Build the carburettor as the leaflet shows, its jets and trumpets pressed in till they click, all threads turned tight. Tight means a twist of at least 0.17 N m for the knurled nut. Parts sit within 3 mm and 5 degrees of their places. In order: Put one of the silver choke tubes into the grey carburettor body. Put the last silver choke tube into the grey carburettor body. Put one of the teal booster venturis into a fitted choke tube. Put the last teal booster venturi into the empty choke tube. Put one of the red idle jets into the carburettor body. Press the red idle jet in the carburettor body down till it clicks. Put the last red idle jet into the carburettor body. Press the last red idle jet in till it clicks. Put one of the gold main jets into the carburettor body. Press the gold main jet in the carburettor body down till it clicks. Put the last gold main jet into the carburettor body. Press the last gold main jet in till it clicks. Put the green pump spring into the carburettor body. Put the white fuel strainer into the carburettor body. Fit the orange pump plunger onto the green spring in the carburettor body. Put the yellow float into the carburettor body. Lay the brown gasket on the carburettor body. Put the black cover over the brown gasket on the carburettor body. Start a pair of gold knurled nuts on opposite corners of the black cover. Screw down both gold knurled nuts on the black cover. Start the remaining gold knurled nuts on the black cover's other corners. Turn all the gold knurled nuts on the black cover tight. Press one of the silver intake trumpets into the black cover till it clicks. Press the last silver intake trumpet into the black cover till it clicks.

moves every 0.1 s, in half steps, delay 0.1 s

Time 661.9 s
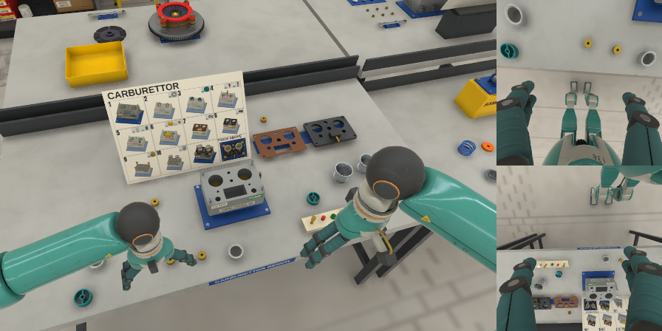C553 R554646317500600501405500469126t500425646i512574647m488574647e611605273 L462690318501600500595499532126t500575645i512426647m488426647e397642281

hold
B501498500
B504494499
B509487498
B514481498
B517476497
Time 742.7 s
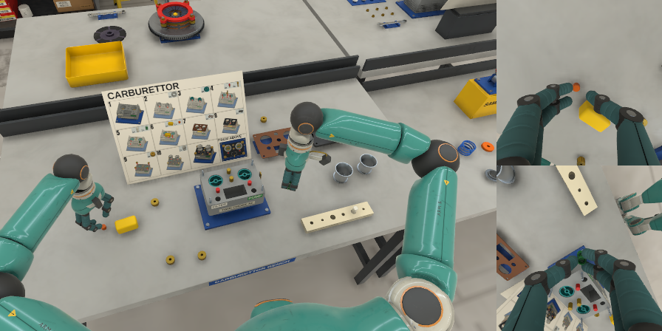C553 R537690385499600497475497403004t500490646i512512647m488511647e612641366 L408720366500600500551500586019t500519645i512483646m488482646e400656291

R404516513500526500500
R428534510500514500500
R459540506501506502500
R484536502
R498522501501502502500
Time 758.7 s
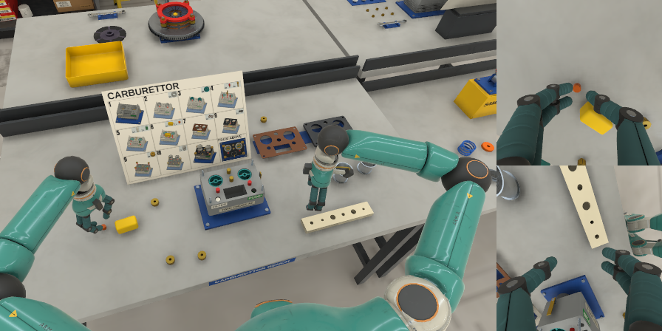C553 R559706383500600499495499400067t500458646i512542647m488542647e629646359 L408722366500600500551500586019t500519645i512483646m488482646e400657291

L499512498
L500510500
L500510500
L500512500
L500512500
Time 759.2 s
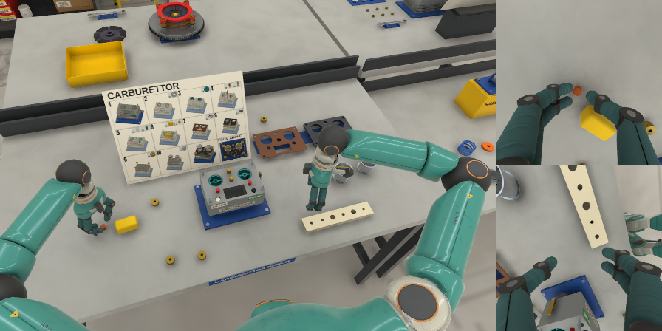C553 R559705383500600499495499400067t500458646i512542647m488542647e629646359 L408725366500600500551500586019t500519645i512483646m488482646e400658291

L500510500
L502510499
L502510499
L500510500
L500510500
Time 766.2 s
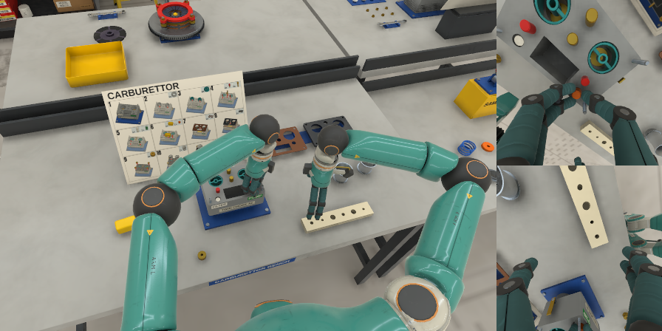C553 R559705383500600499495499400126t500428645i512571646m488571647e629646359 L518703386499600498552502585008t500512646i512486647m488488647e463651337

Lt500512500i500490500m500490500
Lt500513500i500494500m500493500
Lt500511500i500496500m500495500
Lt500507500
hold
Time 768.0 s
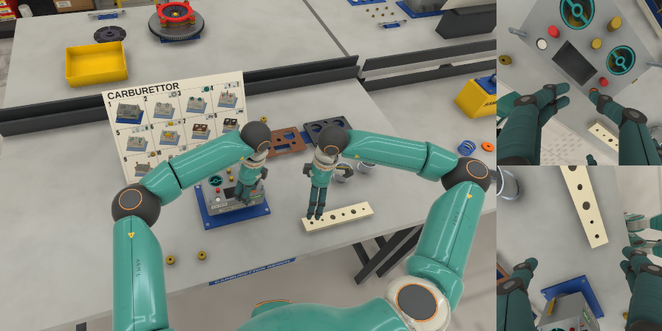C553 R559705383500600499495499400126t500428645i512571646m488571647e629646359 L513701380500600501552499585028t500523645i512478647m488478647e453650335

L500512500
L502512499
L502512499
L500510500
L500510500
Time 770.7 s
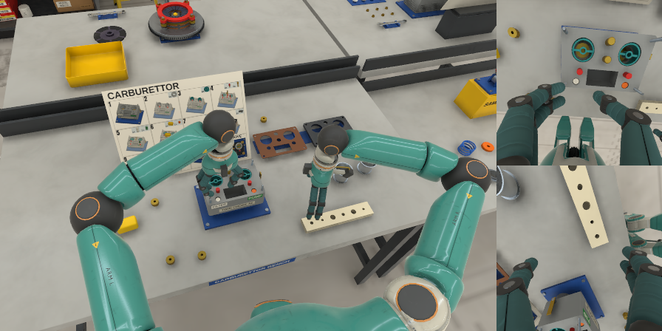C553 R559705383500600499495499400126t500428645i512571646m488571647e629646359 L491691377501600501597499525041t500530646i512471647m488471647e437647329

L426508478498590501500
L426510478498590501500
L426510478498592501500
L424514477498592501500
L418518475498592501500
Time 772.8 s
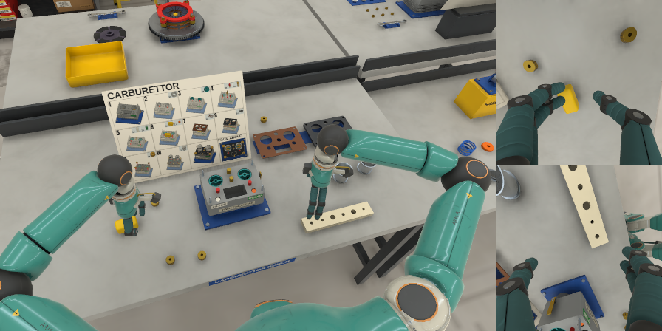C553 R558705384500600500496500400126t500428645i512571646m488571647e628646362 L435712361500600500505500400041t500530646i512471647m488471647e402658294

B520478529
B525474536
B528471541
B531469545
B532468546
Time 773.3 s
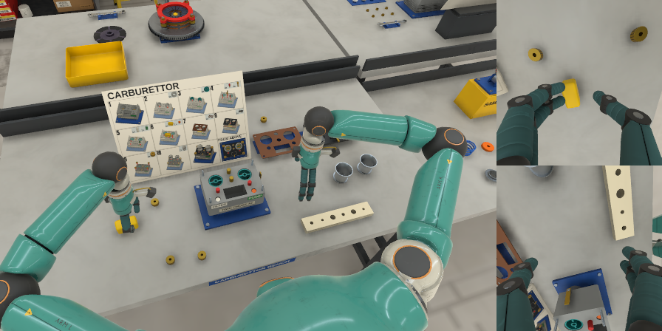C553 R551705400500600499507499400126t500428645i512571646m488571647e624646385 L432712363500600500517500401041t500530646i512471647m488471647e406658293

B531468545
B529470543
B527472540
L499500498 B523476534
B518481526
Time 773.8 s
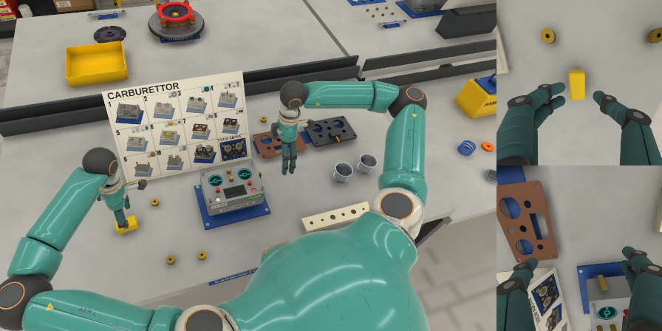C553 R536706425500600499526499403126t500428645i512571646m488571647e609646424 L425712366500600500534500406041t500530646i512471647m488471647e413658292

B512487518
B506494510
hold
hold
hold
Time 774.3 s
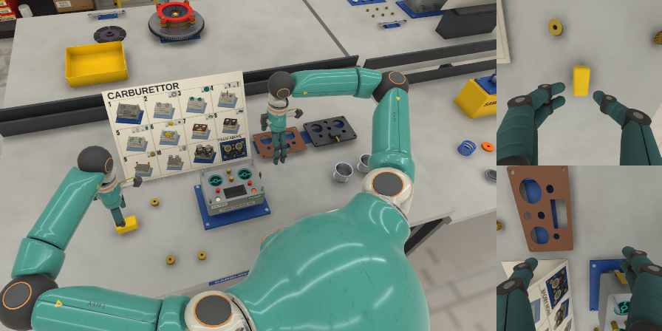C553 R531706430500600499530499405126t500428645i512571646m488571647e605646431 L423712367500600500539500408041t500530646i512471647m488471647e414658292

hold
hold
hold
hold
R513502527 L504516500
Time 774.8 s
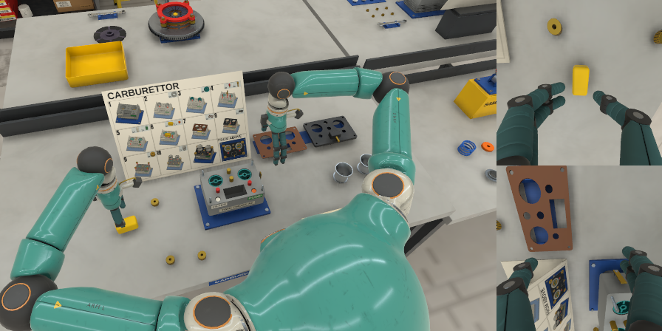C553 R531705430500600499530499405126t500428645i512571646m488571647e605646431 L423712366500600500539500408041t500530646i512471647m488471647e414658292

R527508556 L510532503
R537524574 L510542503
R540538581 L505542502t500495500i500504500m500505500
R534550573 L502534499t500494500i500505500
R525554555 L502524499t500494500i500505500m500505500
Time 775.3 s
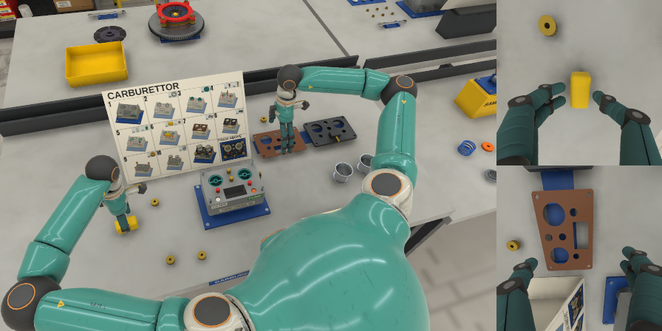C553 R540712447500600499530499405126t500428645i512571646m488571647e611648430 L425721367500600500539500408037t500527646i512473647m488473647e414662292

R514546529 L500514500t500494500i500505500m500505500
R505534511 Lt500494500i500505500m500505500
R502520504503502501500 Lt500498500i500501500m500501500
R501508502 Lt500495498i500503499m500503499
R500502500500500500500 Lt500493497i500504498m500505498
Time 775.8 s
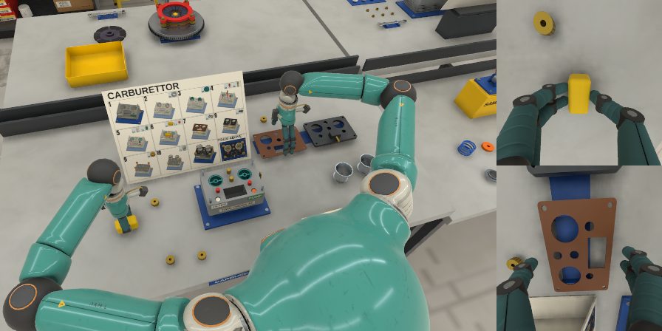C553 R543721453500600500530500404126t500428645i512571646m488571647e612652430 L425724367500600500539500408029t500523647i512476647m488477647e414664292

hold
Lt500493498i500506499m500506499
Lm500506499
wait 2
L505472502
L514442503
L538424508500502500500
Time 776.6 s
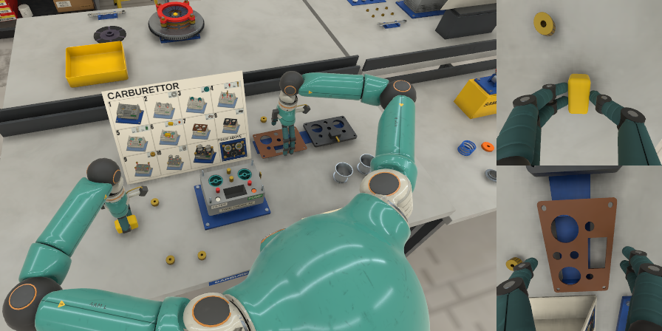C553 R543722453500600500530500405126t500428645i512571646m488571647e612652430 L425722367500600500539500408028t500522646i512477647m488477647e414663292

L563420516
L582422521500502500500
L593430522502504499500
L600440524502504499500
L605448524500504500500e524470570
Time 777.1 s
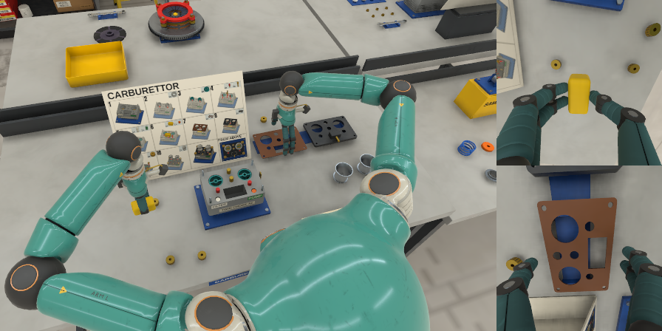C553 R543722453500600500530500405126t500428645i512571646m488571647e612652430 L443700371500600501536501407028t500522646i512477647m488477647e416655302

L608456525500506500500e528458569
L610462526502506499500e536454572
L613472527501504497500e542468576
L615476527502504499500
L615490527502504499500
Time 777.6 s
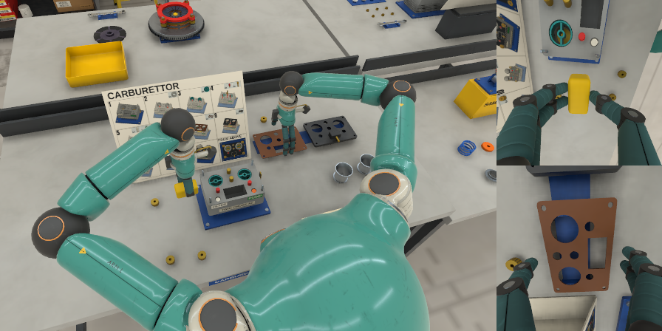C553 R543722453500600500530500405126t500428645i512571646m488571647e612653430 L474689377500600501532502405028t500522646i512477647m488477647e425645321

L613504527
L593524522500502500500
L570538517
L541540509501502497500
L517536504
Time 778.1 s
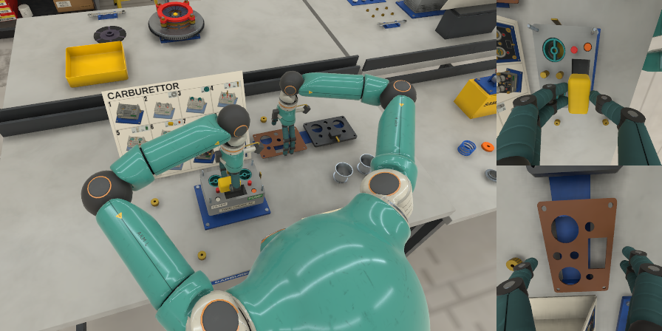C553 R543722453500600500530500405126t500428645i512571646m488571647e612652430 L501692383499600501530502405028t500522646i512477647m488477647e440646341

L503520501
L500506500
hold
hold
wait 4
L503504501
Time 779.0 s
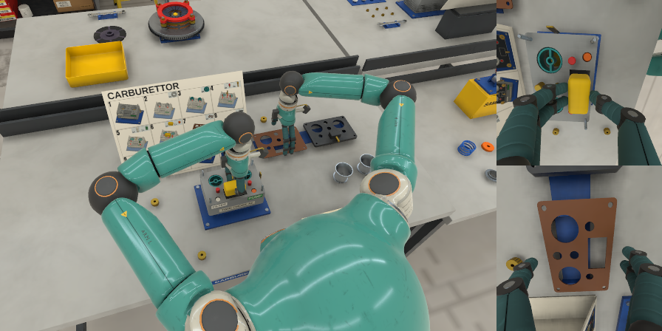C553 R543722453500600500530500405126t500428645i512571646m488571647e612652430 L504697384500600502529502404028t500522646i512477647m488477647e441649342

L503506501499500498500
hold
L500504500
L500508500
L500510500
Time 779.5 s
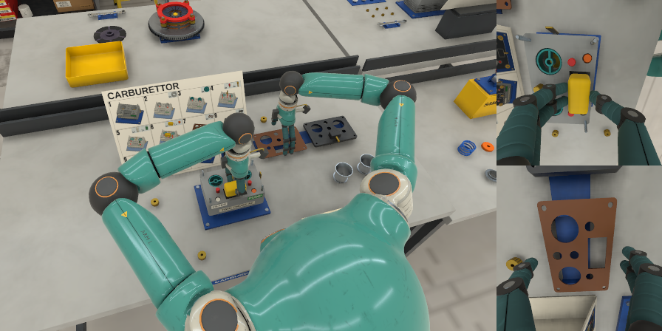C553 R543722453500600500530500405126t500428645i512571646m488571647e612652430 L504698384501600502529501404028t500522646i512477647m488477647e441649342

L500510500
L500510500
L500508500
L500508500
L500510500
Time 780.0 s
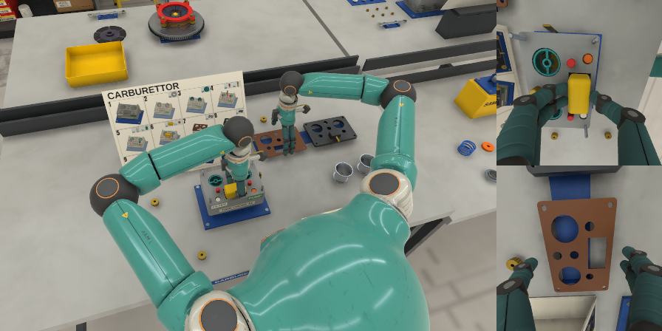C553 R543722453500600500530500405126t500428645i512571646m488571647e612652430 L504701384501600502529501404028t500522646i512477647m488477647e441651342

L500508500
hold
hold
R500516500 Lt500495499i500504499m500504499
R499530498t500505500i500495500m500496500 Lt500498500i500501500m500501500
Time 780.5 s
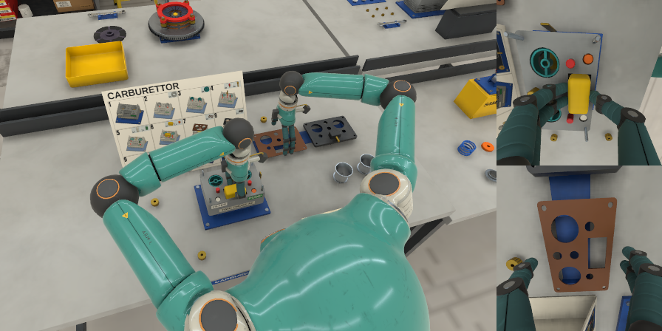C553 R543722453500600500530500405126t500428645i512571646m488571647e612652430 L504702384501600502529501404028t500522646i512477647m488477647e441652342

R501532497t500506500 L500500500t500501500i500499500m500499500
R501524497t500505500i500495500m500496500 Lt500502500i500498500m500498500
R500514500t500503500i500495500m500496500 Lt500503500i500497500m500497500
Rt500503500i500495500m500496500 Lt500504500i500496500m500496500
Ri500495500m500496500 Li500498500m500498500
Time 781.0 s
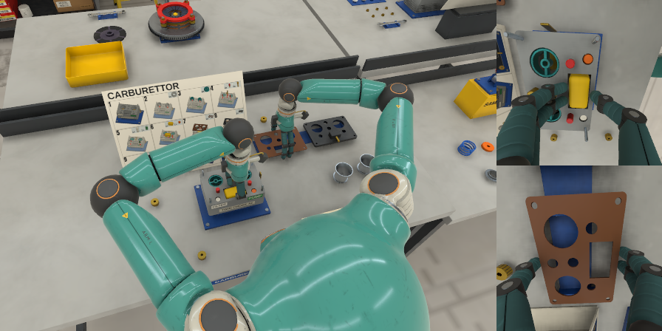C553 R543728453500600500530500405113t500434645i512564647m488565647e612655430 L504702384501600502529501404034t500525646i512474647m488475647e441652342

Rt500498500i500501500m500496499
Rt500499500i500499500m500501499 Lm500499500
Rt500504502i500497501m500500501 Lm500498500
Rt500509502i500493501m500496501 Lt500500499
Rt500512502i500490501m500492502
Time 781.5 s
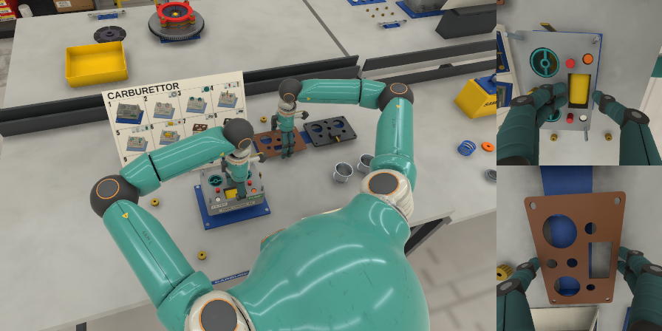C553 R543728452500600500530500405110t500435646i512562647m488563647e612655430 L504702384501600502529501404038t500528646i512473647m488474647e441652342

R500496500 L500496500t500498499i500502499m500500499
R500472500 L496470495500498500500t500495499i500504499m500503499
R501442497e505470496 L486446486500488500500t500492498i500506498m500506498
R501416491 L464448465500460500500t500491498i500507499m500507499
R501402480 L443462445498434501500t500501500i500500501m500499500e450468441
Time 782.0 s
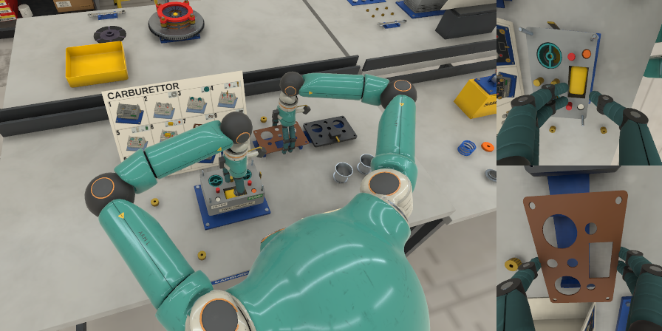C553 R543719452500600500530500405109t500435646i512561646m488562647e613652430 L502694382501600502537502407028t500522644i512477646m488477645e439648341

R499398466 L438482439497420499500t500499500i500502500m500501500e449474432
R498398453502500499500 L444496443497414499500t500504502i500498501m500498501
R495408435 L448506448497410499500
R490424418 L450510451498410501500t500503501
R479444405 L452514451498412501500i500499500
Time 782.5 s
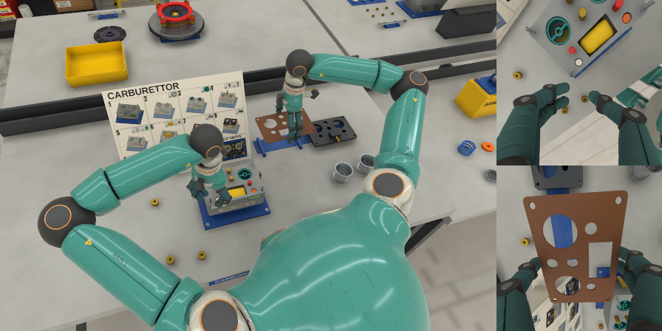C553 R541693439500600501530501404109t500435646i512561646m488562647e615642427 L486692367501600501592500461029t500523645i512478647m488477646e426643323

R467462399500500500500 L451520449498412501500e469494429
R457482399e446484511 L445530445498410501500e469498418
R445498402500500500500 L440540442498412501500e472502410
R433512409 L438556439500426500500
R424524419500500500500 L440572438500442500500
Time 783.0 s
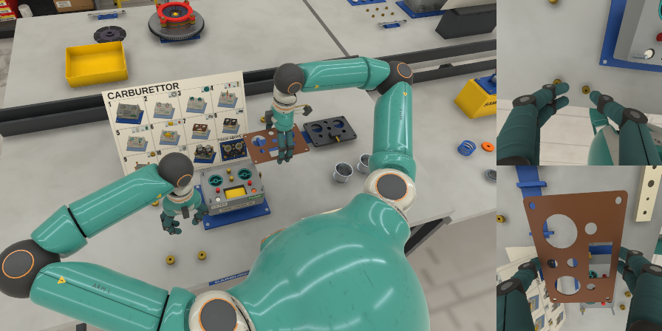C553 R527687409500600502530502405109t500435646i512561646m488562647e597638431 L469702350501600500588499548030t500524645i512477647m488477646e416643295

R415530429 L453578452498460501500
R414536438 L469576467498476501500
R422536452 L485558485
R434534466 L494538496501496502500
R454528478e451508490 L499520498
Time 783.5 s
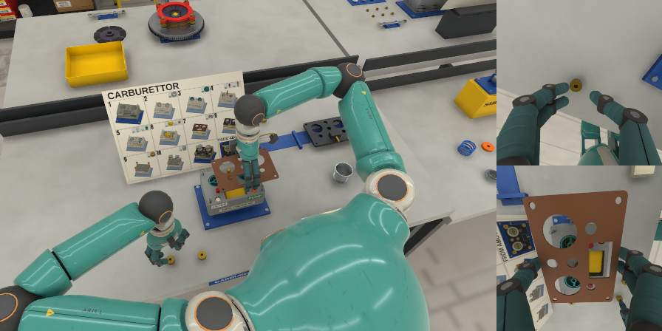C553 R507695394500600502530502404109t500436646i512561646m488562647e573641431 L460719342500600500576500565030t500524645i512477647m488477646e414650284

R473522487 L500508500500500500500
R487510495501500502500 L500502500
hold
hold
hold
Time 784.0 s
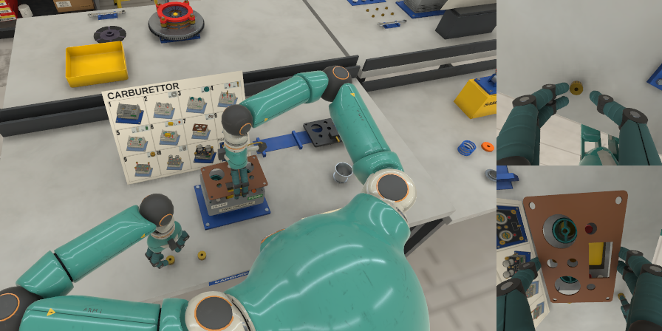C553 R501699392499600502530502404109t500436646i512561646m488562647e565643429 L460721342500600500575500566030t500524645i512477647m488477646e414651284

R500500500
hold
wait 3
R496500502498500505500
R494502500497502508500
R496502500
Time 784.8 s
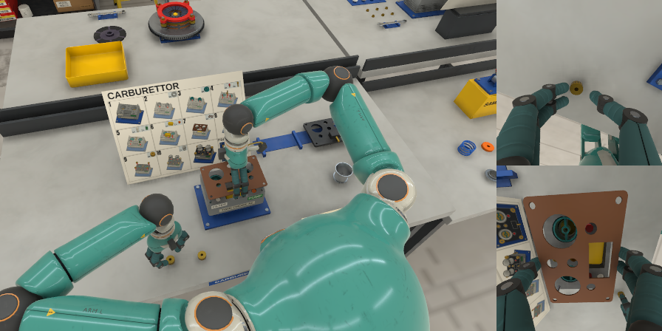C553 R501699392497600501529502404109t500436646i512561646m488562647e566643429 L460721342500600500575500566030t500524645i512477647m488477646e414651284

hold
hold
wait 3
R499502498500498500500
R497504499
hold
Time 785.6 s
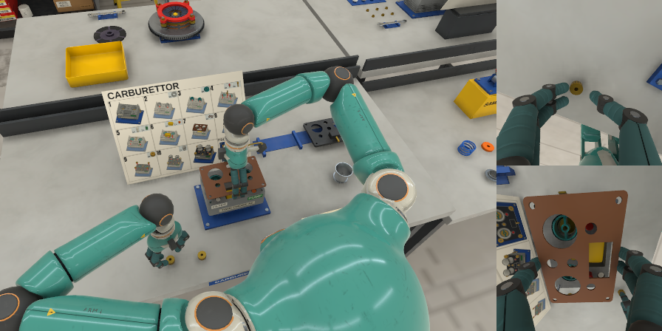C553 R500700392496600501529502404109t500436646i512561646m488562647e566644430 L460721342500600500575500566030t500524645i512477647m488477646e414651284

R500504500
R502506499t500509501i500490502m500494501
R500508500
R500508500
R500510500
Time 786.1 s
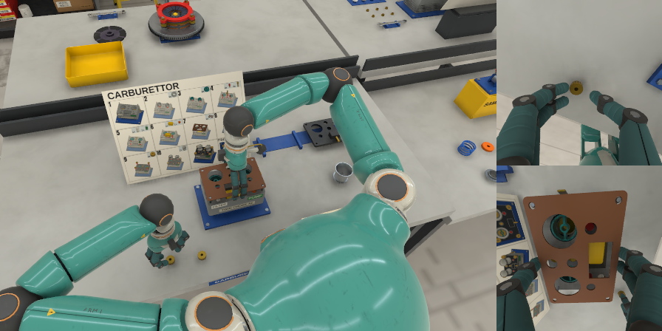C553 R500701392496600501529502404109t500435645i512561647m488561647e566644430 L460721342500600500575500566030t500524645i512477647m488477646e414651284

R500510500
R500508500
R500508500
R500506500
hold
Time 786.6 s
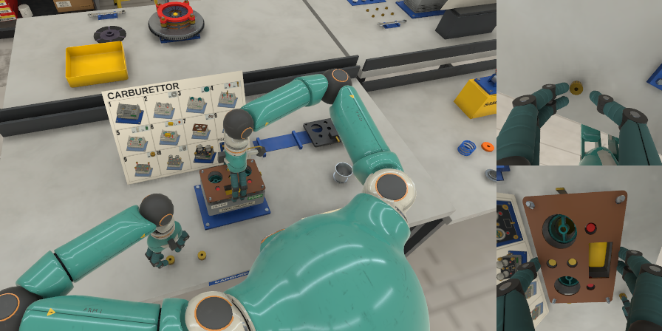C553 R500704392496600501529502404109t500435645i512561647m488561647e566646430 L460721342500600500575500566030t500524645i512477647m488477646e414651284

hold
R500500500t500507501i500493501m500496500
Rt500502500i500498500m500499500
Rt500499500i500501500m500501500
Rt500498500i500502500m500502500
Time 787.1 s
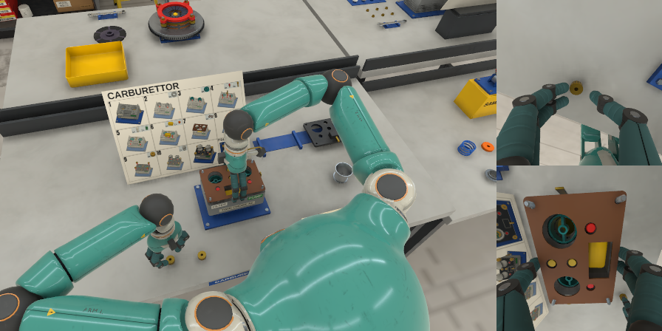C553 R500704392496600501529502404111t500434645i512562646m488562647e566646430 L460721342500600500575500566030t500524645i512477647m488477646e414651284

Rt500497500i500503500m500503500
Rt500496500i500504500m500504500
Ri500505500m500505500
Ri500504500
Rt500500501
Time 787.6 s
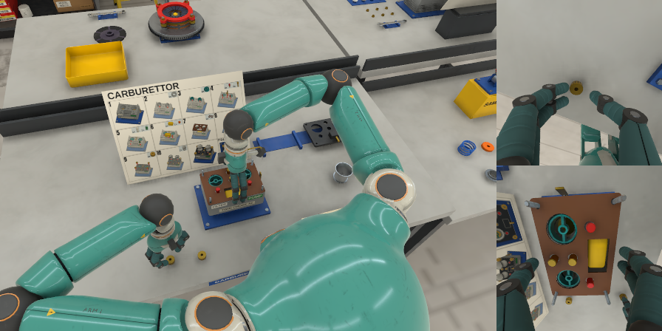C553 R500704392496600501530502404122t500429645i512569646m488569647e566646430 L460721342500600500575500566030t500524645i512477647m488477646e414651284

hold
hold
hold
R500502500
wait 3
R504470505t500496500i500505500m500505500 L499510498
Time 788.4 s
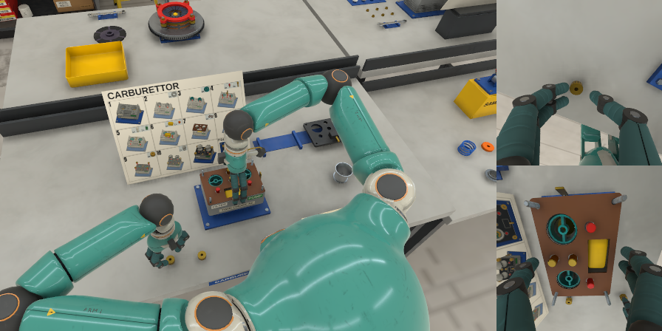C553 R500704392496600501529502404122t500429646i512569646m488569647e566646430 L460721342500600500575500566030t500524645i512477647m488477646e414651284

R514440514 L498520494
R542440535m500504500 L498524496
R570454560499502498500t500499500 L499524498t500496500i500504500m500504500
R587474575 L500520500t500495500i500505500
R591490580499502498500 L500514500i500505500m500504500
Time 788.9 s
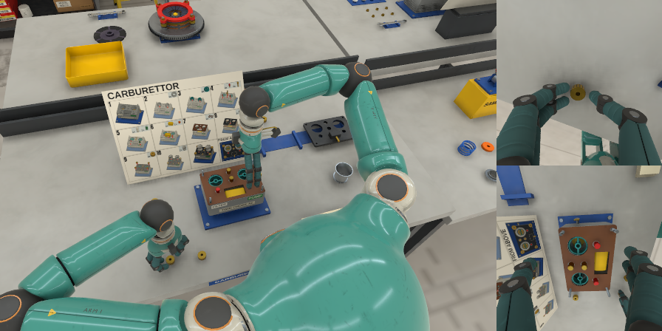C553 R511692402496600500529502404126t500425646i512574646m488574647e578641431 L460726341500600500576500566027t500522645i512479647m488478646e413654284

R593502579e621496494 L500508500t500495500i500505500m500504500
R593508579499502498500 Lt500495500i500505500m500504500
R590512578499504498500 Lt500495500i500505500m500504500
R590516578 Lt500501500i500501500m500505500
R591520580501502497500 Lt500495498i500504498m500503499
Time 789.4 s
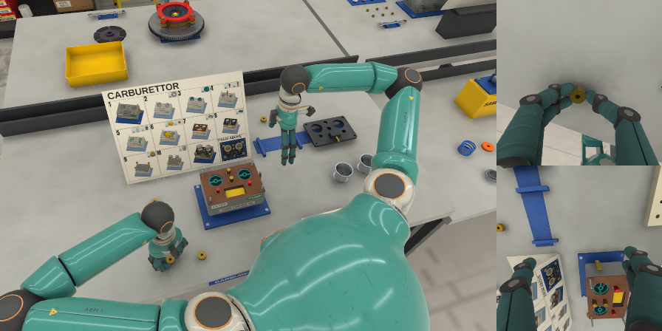C553 R538693423497600500527501404126t500425646i512574646m488574647e610641429 L460728341500600500575500566016t500517646i512484647m488483647e413655284

R590522578500502496500 Lt500489495i500508496m500507497
R587526577499502498500 Lt500486494i500509496m500508496
R588530579499502498500 Li500509497
R588532579499502498500 Li500510497m500508497
R586536577 Lt500488495
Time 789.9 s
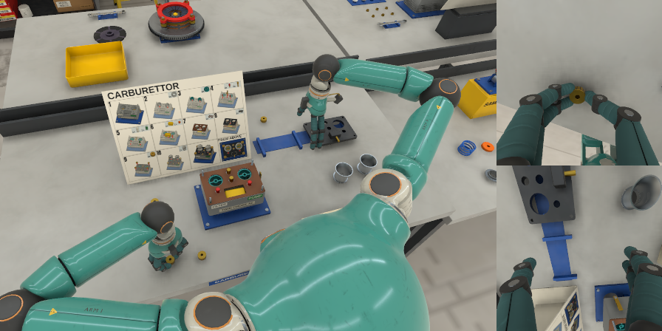C553 R563700445499600499525499403126t500425646i512574646m488574647e632640419 L460728341500600500575500566013t500515645i512485646m488485646e413655284

R585540576502502499500 Lm500509497
R581544573 Lt500487495
R571544562 Li500511496
R557544550
R537538532500502500500 Lt500487495m500510497
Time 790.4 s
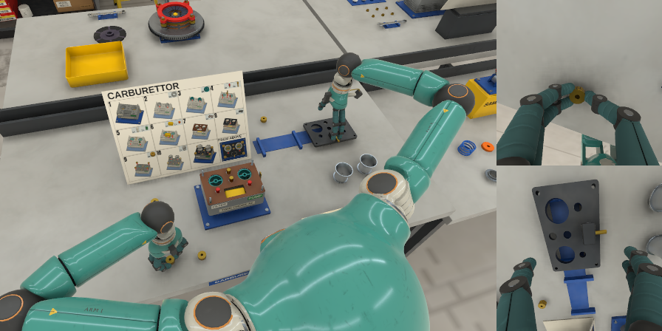C553 R586712464499600499524500403126t500425646i512574646m488574647e639640413 L460728341500600500575500566013t500515645i512485646m488485646e413655284

R518528517
R507518506
R503508501
R500502500
hold
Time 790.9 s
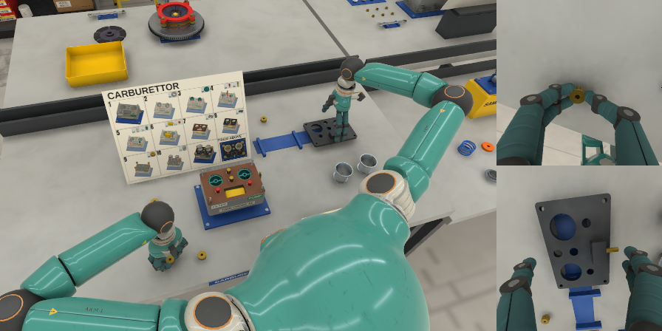C553 R590717467500600499523500403126t500425646i512574646m488574647e638641414 L460728341500600500575500566013t500515645i512485646m488485646e413655284

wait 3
R503512501500494500500
R503526501500490500500
R503534501502492499500
R504532500502494499500t500504500i500495500m500496500
R502526499t500505500i500494500m500495500
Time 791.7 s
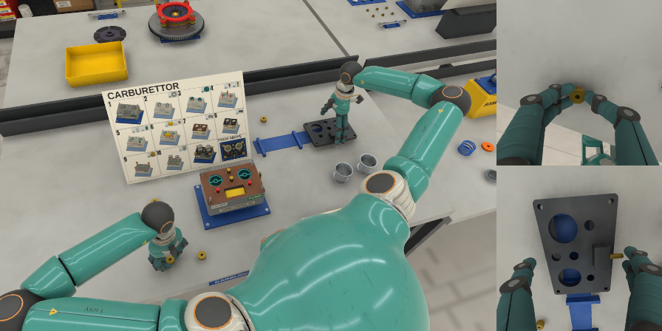C553 R591722467500600500528500404126t500425646i512574646m488574647e638643414 L460728341500600500575500566013t500515645i512485646m488485646e413655284

R500518500i500495500m500496500
R500510500t500504500i500495500m500496500
Rt500504500i500495500m500496500
Ri500495500m500496500
Rt500503500i500495500m500496500
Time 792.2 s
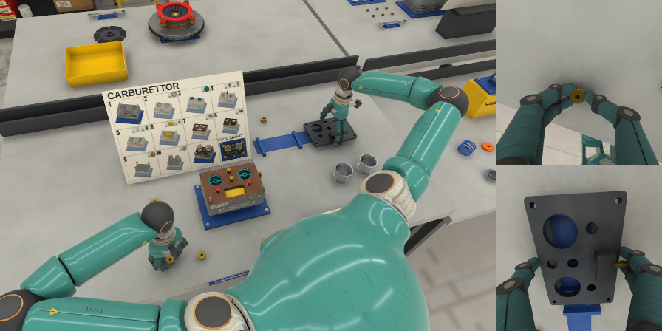C553 R591726467500600500529500404116t500432646i512565647m488567647e638644415 L460728341500600500575500566013t500515645i512485646m488485646e413655284

Rt500503500i500501500m500496500
Rt500499500i500501500m500496500
Rt500498500m500496500
Rt500504501i500495501m500497501
Rt500516502i500487502m500490502
Rt500526502i500480502m500482502
R499494498t500528502i500479502m500479502
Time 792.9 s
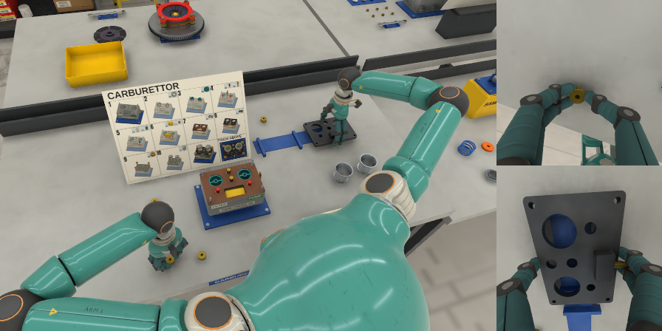C553 R591726467500600500529500404109t500435646i512562647m488562647e638644415 L460728341500600500575500566013t500515645i512485646m488485646e413655284

R496470495i500478502m500478502
R487440490t500527501 L500500500
R464422469
R443418450
R427428437499498498500e489486505
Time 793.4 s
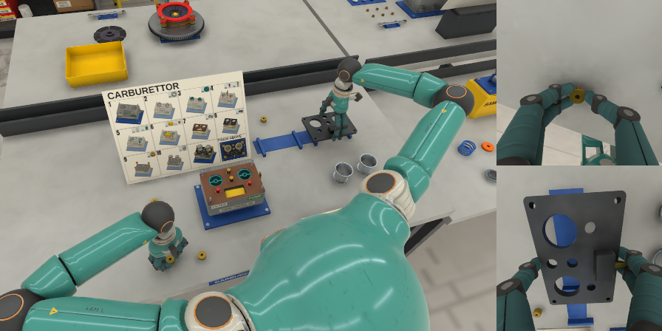C553 R585714463500600500529500404108t500436646i512561647m488561647e639641413 L460728341500600500575500566013t500515645i512485646m488485646e413655284

R419440429e479488513
R413450425e470500523
R412458421e462504528
R412464421
R410464422500500500500
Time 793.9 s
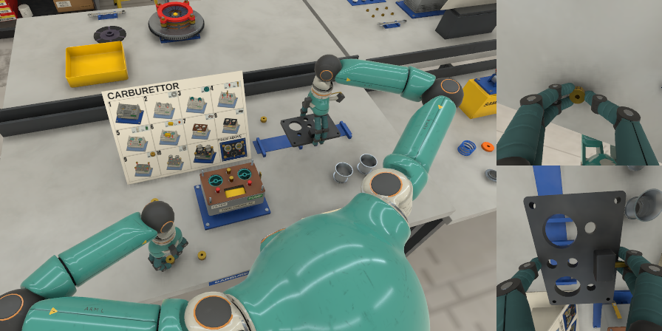C553 R561699443500600500530500405108t500436646i512561647m488561647e633639418 L460728341500600500575500566013t500515645i512485646m488485646e413655284

R407470421
R407474421
R407476421
R407480419e394498530
R407484419e390492521
